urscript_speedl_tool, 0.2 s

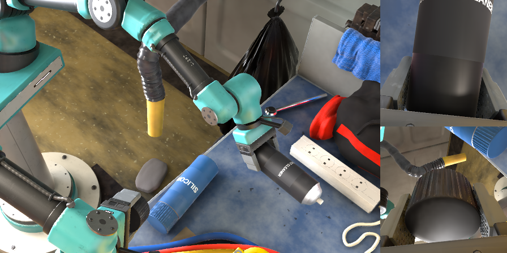R -114 757 394, 31 51 80, -9 86 -51, 66. L 201 887 620, 38 82 -43, -74 -1 -67, 67. Camera 1762, 1 78 63, 100 -1 0

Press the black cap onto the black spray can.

speedl(in_tool([0.000, 0.000, 0.000, 0.00, 0.00, 0.00]), a=5) # right
rq_move(103) # right
speedl(in_tool([-0.027, 0.067, -0.099, -0.53, 0.09, 0.41]), a=5) # left
rq_move(100) # left
